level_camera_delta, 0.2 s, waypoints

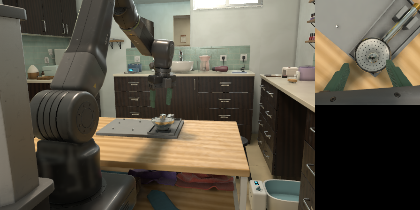R 8 220 1102, -8 99 11, 82 0 57, 70. Base. Camera 360, 0 20 98, 100 2 0

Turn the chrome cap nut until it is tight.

R488475475516500511499
